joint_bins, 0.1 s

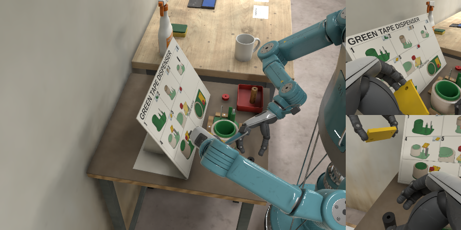R joints 56 20 -80 123 4 -78 121, 421 82 87, 15 69 -71, 98 -21 0, 42, tips 15 18 125, 24 76 125, 6 75 125. L joints 75 35 -48 72 102 -79 -1, 557 140 203, -39 -44 -81, -74 67 0, 63, tips 14 -7 124, 21 -84 126, 4 -85 125. Torso joints 311. Base. Camera 653 776 989, 2 -69 -72, -100 0 -3

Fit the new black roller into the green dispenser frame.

127 126 127 125 126 129 128 111 128 128 128 128 128 128 128 128 128 128 128 128 128 128 128 128 128 128 128 128 128 128 128 128 128 128 128 128 128 128
